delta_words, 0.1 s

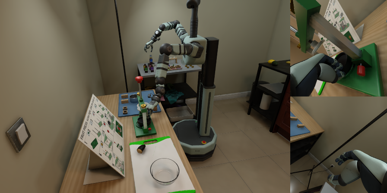R 13 375 1820, -6 99 -9, -99 -7 -11, 40, tips 12 13 104, 20 66 105, 6 66 105, -8 34 55. L -27 641 961, -19 95 -25, 54 32 78, 0, tips 12 -33 104, 19 -44 105, 5 -45 105, -9 -36 47. Base. Camera 1529, -3 45 89, 100 7 0

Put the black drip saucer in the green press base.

R right 0 close 1t500500500i500500500m500501500r500500500 L left 7 down 1 near 1t501483493i498509496m499509495r500500500 B500500500
